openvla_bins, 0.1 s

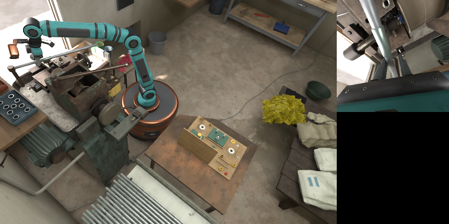R -792 -302 1212, -35 63 70, 55 74 -39, 31. Base. Camera 2077, 13 -56 -82

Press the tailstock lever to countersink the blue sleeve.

128 128 128 128 128 128 60 128 128 128
